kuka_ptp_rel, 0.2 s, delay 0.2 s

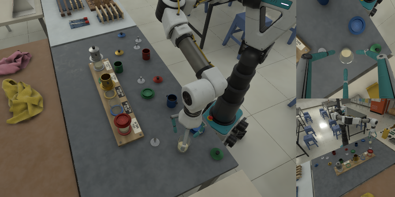R joints 95 14 -107 85 95 -74 -18, 621 20 102, 0 0 -100, 4 100 0, 81, tips 0 -47 199, 40 23 199, -40 23 199. Torso joints 403. Base. Camera 998 184 860, -44 -44 -78, -69 73 -2

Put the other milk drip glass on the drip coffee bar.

; hold
